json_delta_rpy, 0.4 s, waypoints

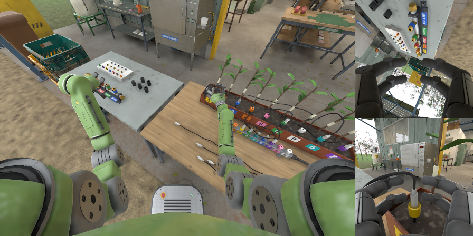R 776 -254 956, 99 13 7, 13 -99 2, 28, tips 19 -24 131, 18 20 129, -18 22 131, -18 -21 130. L 645 471 1078, 74 35 -58, -63 66 -41, 24, tips 18 20 131, 18 -20 131, -18 -20 130, -18 21 130. Base. Head 0 55. Camera 106 2 1520, 57 0 -82, 0 -100 0

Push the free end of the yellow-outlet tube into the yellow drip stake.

{"right": {"position": {"x": -0.2, "y": -1.8, "z": -1.4}, "rotation": {"roll": 0.2, "pitch": 0.1, "yaw": 0.0}, "grip": 0.21, "thumb": {"thumb_x": 0.1, "thumb_y": 3.8, "thumb_z": -1.0}, "index": {"index_x": 0.0, "index_y": 0.6, "index_z": 1.1}, "middle": {"middle_x": 0.0, "middle_y": -1.3, "middle_z": -0.1}, "ring": {"ring_x": 0.0, "ring_y": 1.6, "ring_z": -0.1}}, "left": {"position": {"x": 0.0, "y": -1.4, "z": 0.5}, "thumb": {"thumb_x": 0.0, "thumb_y": -0.1, "thumb_z": 0.0}, "index": {"index_x": 0.0, "index_y": -0.3, "index_z": 0.0}, "middle": {"middle_x": 0.0, "middle_y": -0.2, "middle_z": 0.1}, "ring": {"ring_x": 0.0, "ring_y": 0.0, "ring_z": 0.1}}}
